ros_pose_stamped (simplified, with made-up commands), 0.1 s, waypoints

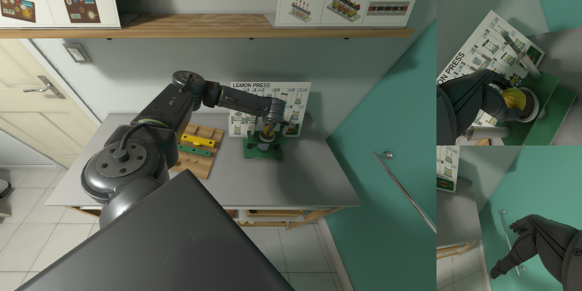R 520 -230 406, 0 0 -100, 100 0 0, 81, tips 13 -10 103, 18 89 104, 3 90 105, -11 90 102, -24 88 86. L 608 254 163, 0 0 -100, -92 -40 0, 41, tips 13 -13 104, 20 -66 106, 6 -66 105, -8 -35 48, -18 -34 44. Base. Head 48 52. Camera 105 56 661, 41 46 -79, 74 -67 0
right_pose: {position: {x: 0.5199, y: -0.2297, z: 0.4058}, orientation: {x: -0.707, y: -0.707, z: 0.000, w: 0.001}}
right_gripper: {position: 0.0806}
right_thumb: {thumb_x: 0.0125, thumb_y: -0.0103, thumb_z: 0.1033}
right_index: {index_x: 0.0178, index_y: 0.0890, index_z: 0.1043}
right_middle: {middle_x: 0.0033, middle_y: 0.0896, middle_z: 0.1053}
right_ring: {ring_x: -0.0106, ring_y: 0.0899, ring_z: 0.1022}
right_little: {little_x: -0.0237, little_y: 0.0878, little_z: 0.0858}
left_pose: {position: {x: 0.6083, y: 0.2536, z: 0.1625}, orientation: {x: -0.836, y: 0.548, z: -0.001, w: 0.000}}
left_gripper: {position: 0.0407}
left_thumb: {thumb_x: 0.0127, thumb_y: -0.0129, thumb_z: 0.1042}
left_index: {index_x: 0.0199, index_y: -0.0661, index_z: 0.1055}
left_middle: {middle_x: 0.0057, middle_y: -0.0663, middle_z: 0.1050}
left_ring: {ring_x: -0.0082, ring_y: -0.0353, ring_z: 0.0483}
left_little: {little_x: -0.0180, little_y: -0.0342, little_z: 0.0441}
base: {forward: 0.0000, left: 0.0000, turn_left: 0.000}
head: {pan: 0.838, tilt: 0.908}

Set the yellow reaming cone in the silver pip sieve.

right_pose: {position: {x: 0.5202, y: -0.2294, z: 0.4057}, orientation: {x: -0.707, y: -0.707, z: 0.000, w: 0.000}}
left_pose: {position: {x: 0.6087, y: 0.2536, z: 0.1525}, orientation: {x: -0.836, y: 0.548, z: -0.002, w: 0.000}}
left_gripper: {position: 0.0262}
left_thumb: {thumb_x: 0.0135, thumb_y: -0.0203, thumb_z: 0.1034}
left_index: {index_x: 0.0196, index_y: -0.0624, index_z: 0.1053}
left_middle: {middle_x: 0.0055, middle_y: -0.0626, middle_z: 0.1044}
left_ring: {ring_x: -0.0082, ring_y: -0.0350, ring_z: 0.0486}
left_little: {little_x: -0.0175, little_y: -0.0332, little_z: 0.0455}
base: {forward: 0.0005, left: -0.0006, turn_left: 0.000}
head: {pan: 0.827, tilt: 0.906}
